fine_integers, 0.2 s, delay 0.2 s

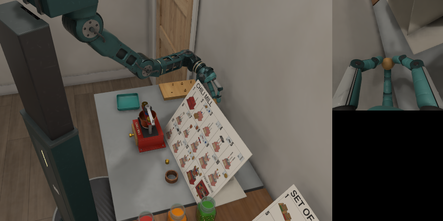R 544 -243 109, -13 -68 -72, -18 73 -66, 25, tips 0 -21 152, 19 11 153, -17 10 152. Base. Camera -379 -867 1025, 52 53 -67, 73 -68 3
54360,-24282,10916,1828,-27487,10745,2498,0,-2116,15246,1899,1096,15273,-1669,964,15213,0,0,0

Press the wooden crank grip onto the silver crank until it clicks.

53078,-20121,9992,1691,-27836,11105,1019,0,-1094,14820,697,95,14570,-606,314,14694,27,0,6
